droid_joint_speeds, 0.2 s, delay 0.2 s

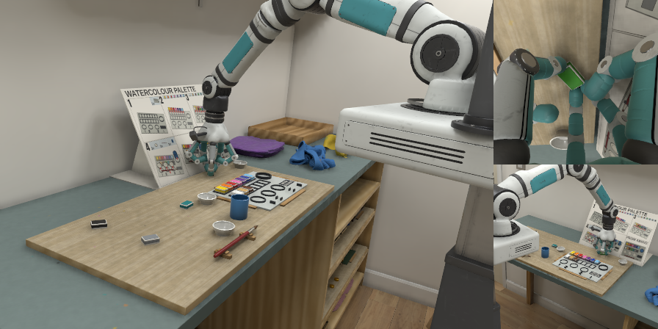R joints 2 63 73 0 44 42, 704 -26 33, 0 0 -100, 71 -70 0, 24, tips 0 -31 147, 26 -8 108, 8 12 148, -8 12 147, -26 -8 109. Torso joints 778. Base. Camera -186 875 406, 62 -74 -27, -75 -65 9

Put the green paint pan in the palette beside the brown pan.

[0.00, -0.31, 0.33, 0.00, -0.01, -0.26, 0.94, 0.000, 0.000, 0.000, 0.000, 0.000, 0.000, 0.000, 0.000, 0.000, 0.000, 0.000, 0.000, 0.000, 0.000, 0.000, 0.000, 0.000, 0.000, 0.00]
